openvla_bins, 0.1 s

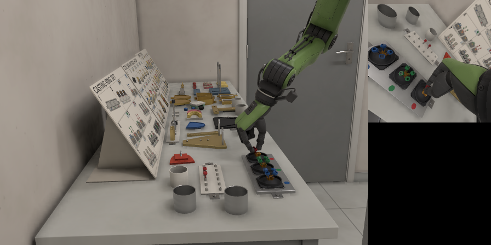R 206 72 970, 25 87 44, -96 28 -1, 0, tips 15 36 125, 17 56 126, 7 45 65, -10 42 58. Base. Camera 406, -4 -96 -28

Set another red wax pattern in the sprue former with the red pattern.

128 129 128 128 128 128 0 128 128 128 128 128 128 128 128 128 128 128 128 128 128 128
